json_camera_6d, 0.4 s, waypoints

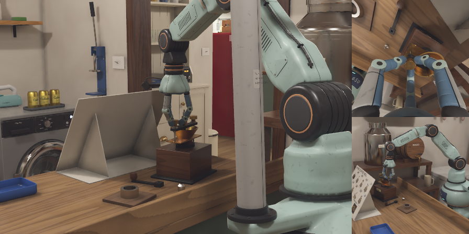R -3 13 1525, 1 98 18, 53 -16 83, 19, tips 0 -18 146, 15 9 146, -15 9 146. Base. Camera 457, -1 -99 -17
{"arm": {"position": [-0.003, 0.013, 1.525], "rotation": [-0.847, -0.083, 0.525, 0.531, -0.157, 0.833], "gripper": 0.019, "thumb": [0.000, -0.018, 0.146], "index": [0.015, 0.009, 0.146], "middle": [-0.015, 0.009, 0.146]}, "base": [0.000, 0.000, 0.000]}

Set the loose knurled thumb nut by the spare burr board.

{"arm": {"position": [-0.003, 0.012, 1.525], "rotation": [-0.938, 0.074, -0.340, -0.348, -0.159, 0.924], "gripper": 0.004, "thumb": [0.000, -0.010, 0.142], "index": [0.002, 0.001, 0.138], "middle": [-0.001, 0.001, 0.138]}, "base": [0.000, 0.000, 0.000]}
